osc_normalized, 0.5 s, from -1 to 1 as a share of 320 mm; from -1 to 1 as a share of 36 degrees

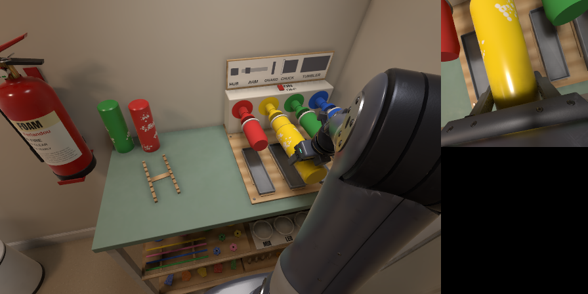R 423 -223 127, 41 -1 -91, 0 -100 1, 72. Base. Head -12 44. Camera 21 136 637, 70 -15 -69, -21 -98 0

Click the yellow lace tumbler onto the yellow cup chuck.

[0.152, 0.001, 0.000, 0.006, -0.006, -0.001, -0.12, 0.000, 0.000, 0.000, 0.000, 0.000]
